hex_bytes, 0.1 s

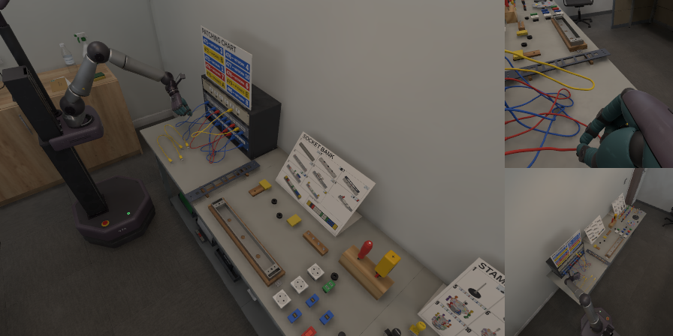R -341 887 1337, 60 80 -3, -5 0 -100, 0, tips 15 41 123, 17 54 124, 6 43 73, -10 40 65, -22 39 59. Base. Camera 1842, 2 70 71, 100 -2 0

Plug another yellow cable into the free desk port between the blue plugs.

7948727EC7838048A8FFF8098477E780E7BC7E77FD8017E28018007E28058047EB800800800
